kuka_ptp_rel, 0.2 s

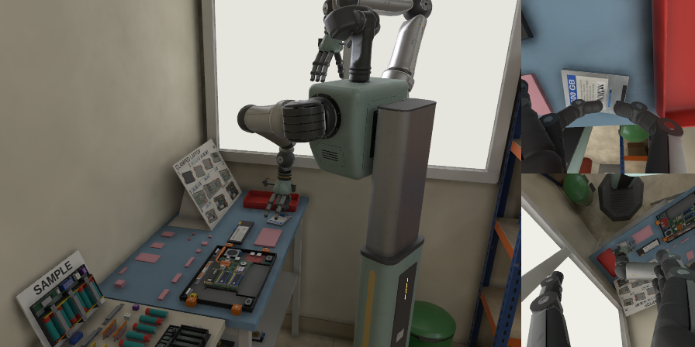R joints -1 147 60 121 -84 73 70, 292 -182 603, 0 0 -100, 0 100 0, 126, tips 0 -75 145, 23 74 147, 0 74 147, -23 74 147. L joints 82 -14 -119 71 -68 3 -77, 437 -93 30, -3 10 -99, 27 -96 -10, 13, tips 0 16 129, 23 -102 129, 0 -14 131, -23 -102 129. Torso joints 816. Base. Camera -660 1139 790, 66 -67 -34, -71 -71 0

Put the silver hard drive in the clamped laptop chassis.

L: PTP_REL {A1 -1.31, A2 -0.60, A3 -1.06, A4 -1.85, A5 0.92, A6 -0.20, A7 -0.85}
L: GRIP(13.2)
